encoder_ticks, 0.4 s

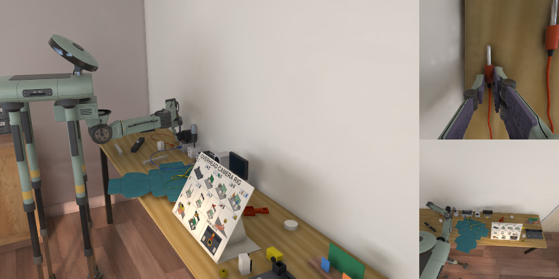R joints -8 93 -90 68 82 -89 -28, 739 426 27, 18 -1 -98, -95 -25 -17, 13. Torso joints 582. Base. Camera 226 -1933 796, 28 91 -31, 95 -30 0
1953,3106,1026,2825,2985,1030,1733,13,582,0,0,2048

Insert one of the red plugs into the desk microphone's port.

1930,3167,1065,2805,3025,969,1732,0,581,0,0,2048
